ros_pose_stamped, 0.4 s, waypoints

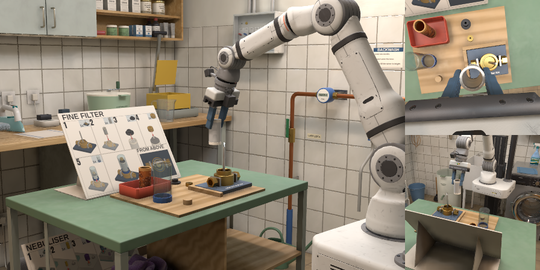R 680 57 235, 33 3 -94, 10 -99 0, 39. Camera -574 1091 441, 78 -61 -15, -62 -79 0
pose: {position: {x: 0.6801, y: 0.0572, z: 0.2348}, orientation: {x: -0.984, y: -0.050, z: -0.169, w: 0.007}}
gripper: {position: 0.0393}

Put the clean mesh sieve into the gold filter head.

pose: {position: {x: 0.7003, y: 0.0015, z: 0.2443}, orientation: {x: -0.985, y: -0.005, z: -0.171, w: -0.002}}
gripper: {position: 0.0296}
